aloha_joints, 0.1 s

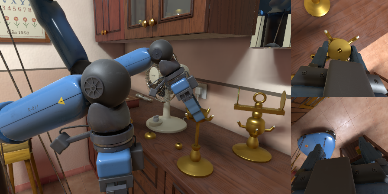R joints 24 -5 119 -2 -108 -26, 384 -355 114, 8 -7 -99, 3 -100 7, 94. L joints -32 26 85 -7 -78 13, 625 -90 192, 52 -18 -83, -32 -95 1, 56. Torso joints 802. Base. Camera 392 -633 389, 12 96 -25, 99 -12 0
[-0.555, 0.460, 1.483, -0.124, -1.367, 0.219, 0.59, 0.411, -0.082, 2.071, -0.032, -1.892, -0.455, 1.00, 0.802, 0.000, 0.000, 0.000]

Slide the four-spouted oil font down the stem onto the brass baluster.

[-0.555, 0.443, 1.436, -0.126, -1.304, 0.228, 0.49, 0.411, -0.083, 2.072, -0.032, -1.892, -0.455, 1.00, 0.802, 0.000, 0.000, 0.000]
